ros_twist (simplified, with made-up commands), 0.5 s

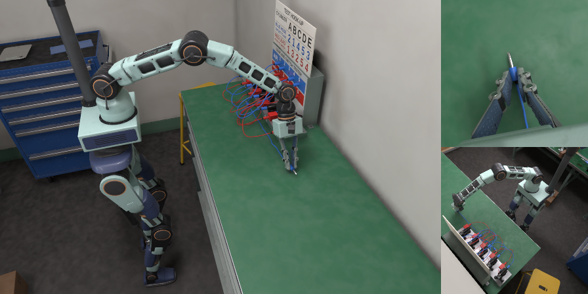R 644 -310 893, 2 -34 -94, -100 -6 0, 13. Base. Camera 203 -1167 1772, 15 75 -64, 97 -24 -6

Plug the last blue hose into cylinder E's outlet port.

twist: {linear: {x: -0.012, y: -0.170, z: 0.010}, angular: {x: -0.27, y: -0.03, z: 0.05}}
gripper: {position: 0.000}
cmd_vel: {linear: {x: 0.000, y: 0.000}, angular: {z: 0.000}}
